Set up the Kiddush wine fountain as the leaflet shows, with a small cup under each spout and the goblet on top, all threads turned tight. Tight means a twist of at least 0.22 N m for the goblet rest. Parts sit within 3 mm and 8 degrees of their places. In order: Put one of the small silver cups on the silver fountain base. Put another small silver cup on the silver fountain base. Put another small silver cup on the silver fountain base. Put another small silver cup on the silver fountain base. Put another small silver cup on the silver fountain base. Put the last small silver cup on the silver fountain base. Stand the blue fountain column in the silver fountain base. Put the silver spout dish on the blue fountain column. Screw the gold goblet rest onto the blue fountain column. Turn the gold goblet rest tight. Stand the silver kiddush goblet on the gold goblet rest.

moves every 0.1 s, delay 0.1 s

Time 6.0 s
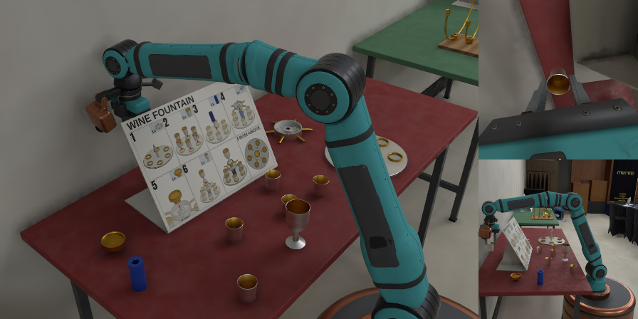C533 R427681560500600500576500434043

R507408498
R513410501
R528420505
R544433509
R562453515
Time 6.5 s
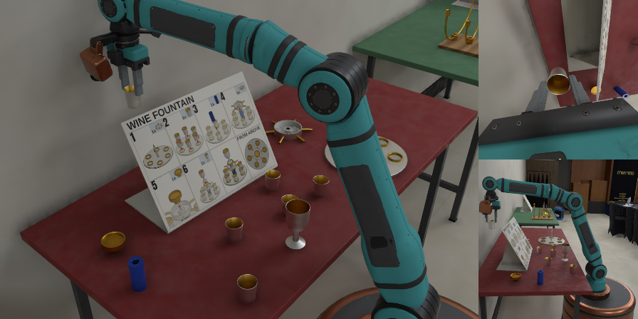C533 R431649560500600500576500434043

R576471519
R584485522
R588495522500501500500
R589502522500505499500
R590508521501511499500
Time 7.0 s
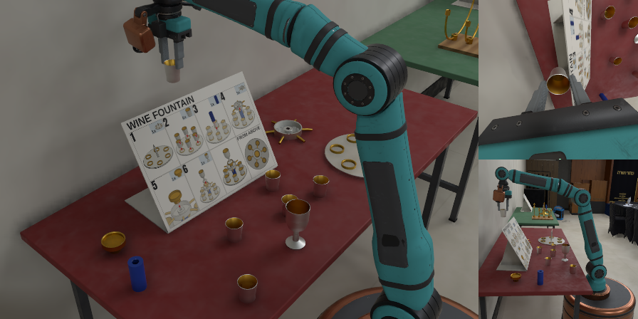C533 R463637569499600499575500434043

R589514521501517499500
R588519520501522499500
R587525519500525500500
R585531518500527500500
R584536517500527500500
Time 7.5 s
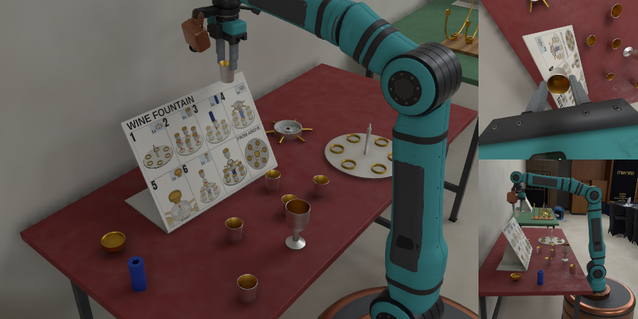C533 R498644577499600499556500417043

R582540516501527499500
R581542516501527499500
R581543516501528499500
R581542516501528499500
R581543516500527499500
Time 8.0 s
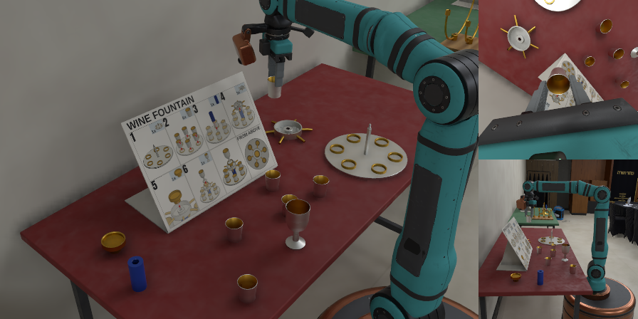C533 R531661585499600500521500402043

R580544516500527499500
R579547516500527499500
R576551515501526499500
R570556513501523499500
R558563511501516499500
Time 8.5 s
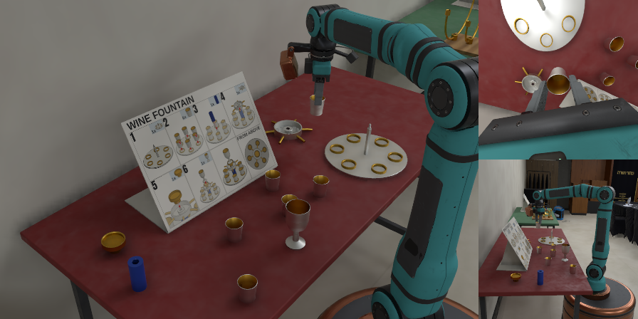C533 R562680591499600499484499401043

R543566508501510499500
R526559505
R513546501
R505528500
hold
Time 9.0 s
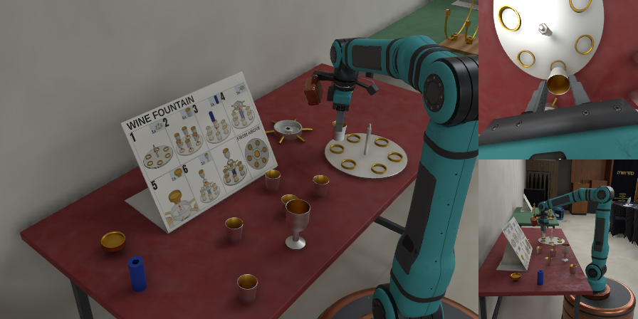C533 R575703594500600500473500404041

R501504499
hold
hold
hold
hold
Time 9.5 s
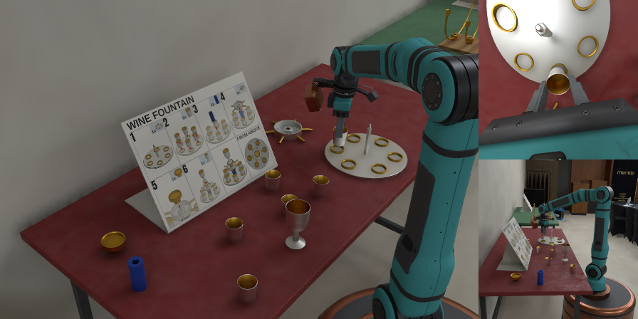C533 R576705594500600500473500404041

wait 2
R499503499
R497507499
R497511499
R498512499
R500511499
R500509499
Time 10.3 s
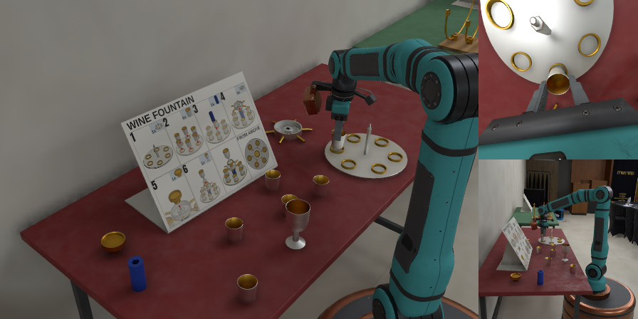C533 R575709594500600500473500404041

R501506499
R500505500
hold
hold
R500500501501500501523
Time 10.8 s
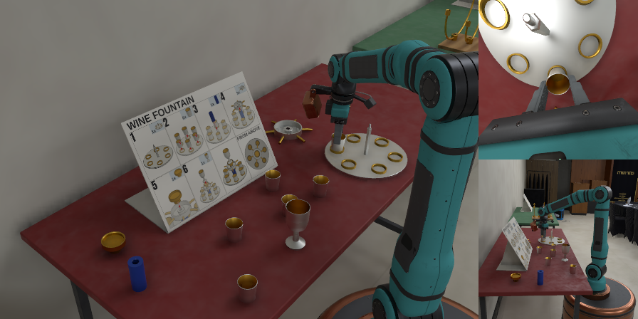C533 R575711594501600499473499404041

hold
hold
R501499499501500500500
hold
hold
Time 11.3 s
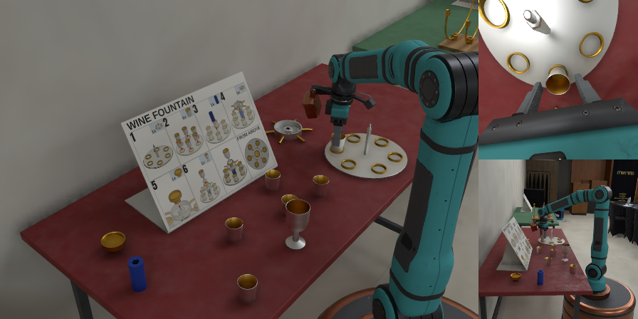C533 R575711594500600500473500404064

hold
R500484498
R499470495
R496461486
R492464474
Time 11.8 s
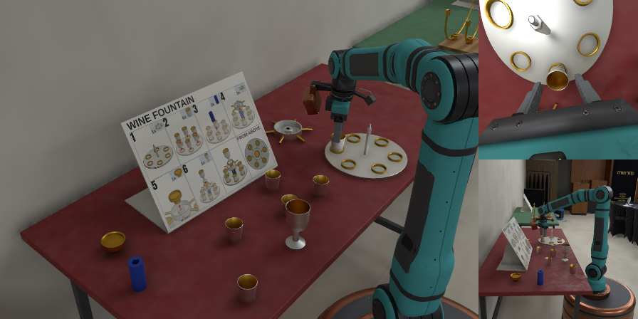C533 R574704593500600500473500404064

R484475455
R478485438
R473493424
R471496417
R470497415
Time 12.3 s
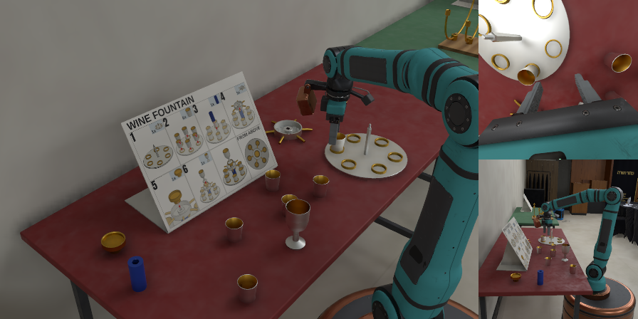C533 R565698569501600500473501404064

R471498418
R475503429
R481509444
R488518464
R493524480
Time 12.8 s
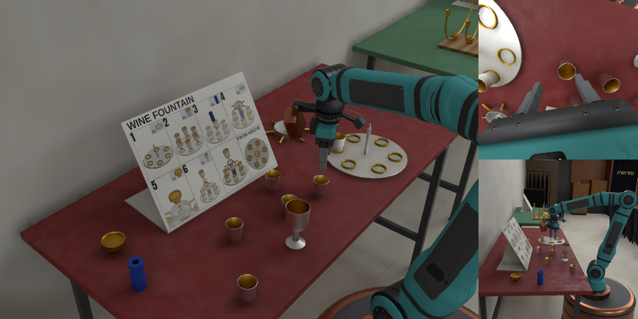C533 R556699544501600501473501404064

R497520491
hold
hold
hold
R501500500
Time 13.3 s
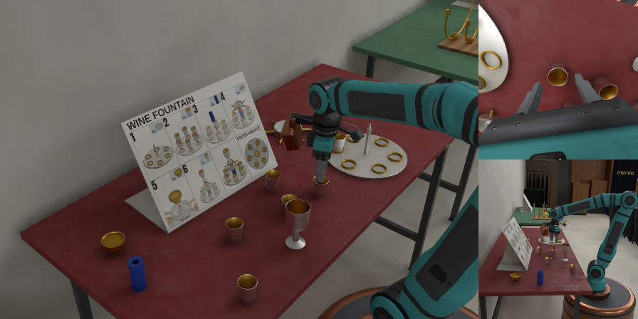C533 R555705541500600500473500404064

hold
hold
hold
R501500500
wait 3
R501499500
hold
hold
R501517500
R501533499
R501538499
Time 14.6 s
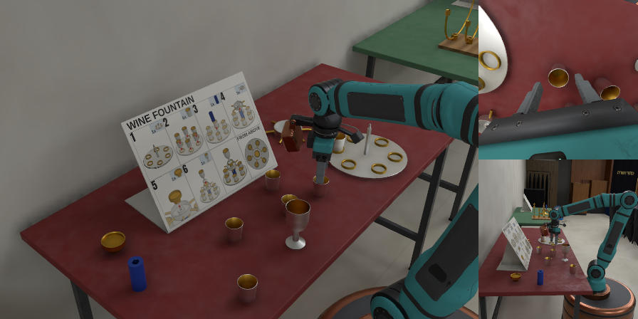C533 R555710541500600500473500404064

R501530499
R501517499
hold
hold
hold
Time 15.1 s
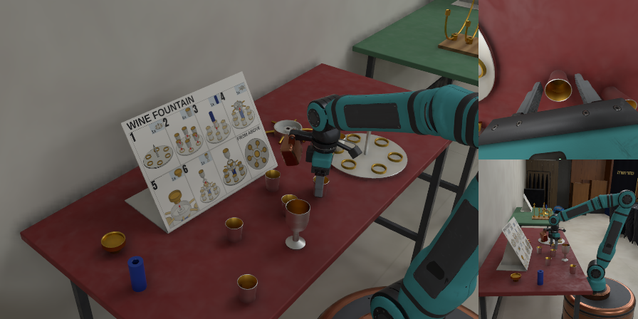C533 R555718541500600500473500404064

R501499500500500500465
hold
hold
hold
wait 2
R504487500
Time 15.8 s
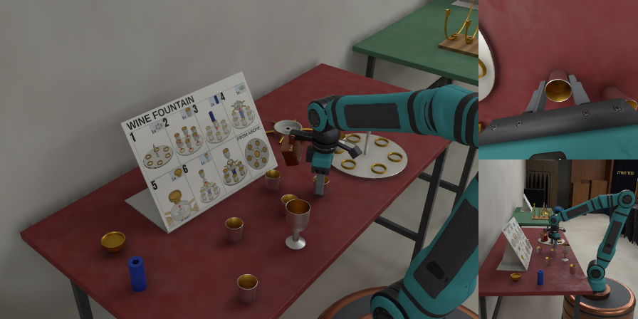C533 R555718541500600500473500404042

R510475501
R529468503
R548468506
R564476508
R571483509
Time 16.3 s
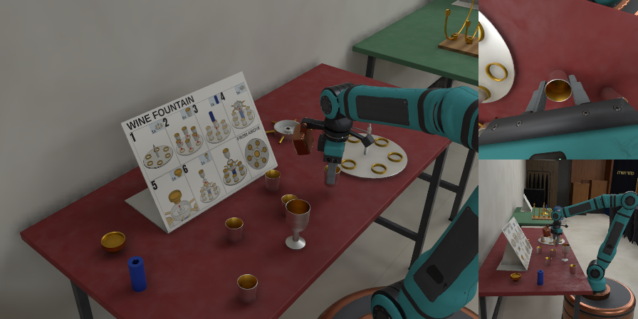C533 R565709542499600500473500404042

R573490512
R573493516
R572495523
R570496536
R565495552
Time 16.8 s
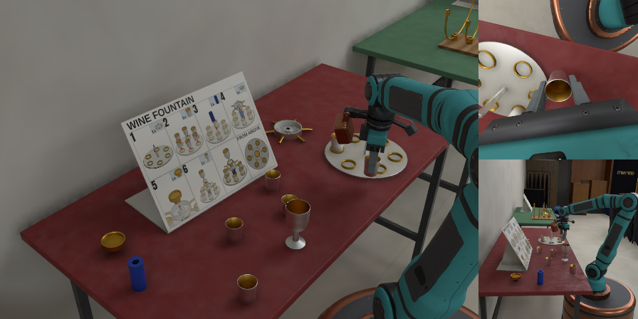C533 R595705550499600500473500404042

R554496568
R540496580
R526497588
R515499590
R509505587
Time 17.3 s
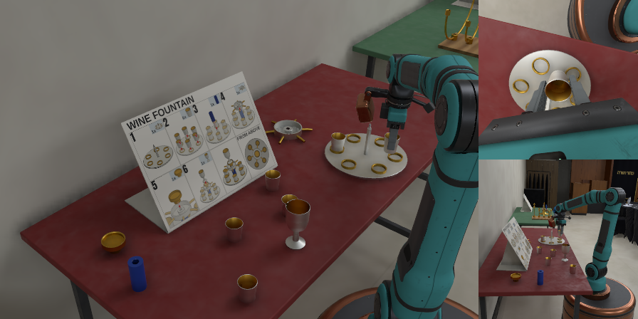C533 R611703581500600499472499404042

R506511578
R504518557
R502521535
R501516517
hold
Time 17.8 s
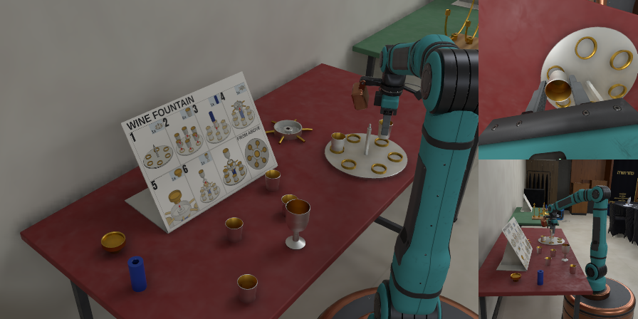C533 R612709602500600499473499404042

hold
hold
hold
R500505499
R500510499
R500514498
